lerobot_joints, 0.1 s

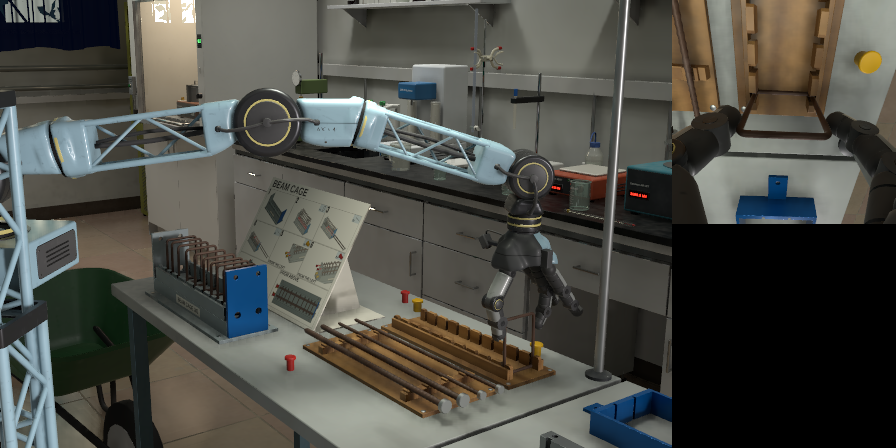R joints 76 76 -5 31 5 73 -32, 277 -923 95, 1 0 -100, 69 -73 0, 76, tips 0 -51 176, 30 125 157, 0 49 179, -30 121 161. Torso joints 608. Base. Camera -1214 -828 621, 96 16 -23, 16 -99 0
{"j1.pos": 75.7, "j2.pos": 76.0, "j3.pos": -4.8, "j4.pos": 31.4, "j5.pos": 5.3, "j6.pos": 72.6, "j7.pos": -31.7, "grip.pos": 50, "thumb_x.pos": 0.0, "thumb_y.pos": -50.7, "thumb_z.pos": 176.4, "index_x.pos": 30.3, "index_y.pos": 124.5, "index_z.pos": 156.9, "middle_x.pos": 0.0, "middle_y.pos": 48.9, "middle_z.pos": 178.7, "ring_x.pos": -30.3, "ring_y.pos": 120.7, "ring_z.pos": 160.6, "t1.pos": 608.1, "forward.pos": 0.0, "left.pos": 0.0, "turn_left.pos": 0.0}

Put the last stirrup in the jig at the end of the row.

{"j1.pos": 75.7, "j2.pos": 76.0, "j3.pos": -4.8, "j4.pos": 31.4, "j5.pos": 5.3, "j6.pos": 72.6, "j7.pos": -31.7, "grip.pos": 41, "thumb_x.pos": 0.0, "thumb_y.pos": -48.8, "thumb_z.pos": 175.3, "index_x.pos": 30.3, "index_y.pos": 117.5, "index_z.pos": 162.9, "middle_x.pos": 0.0, "middle_y.pos": 42.8, "middle_z.pos": 177.6, "ring_x.pos": -30.3, "ring_y.pos": 117.7, "ring_z.pos": 162.6, "t1.pos": 608.1, "forward.pos": 0.0, "left.pos": 0.0, "turn_left.pos": 0.0}
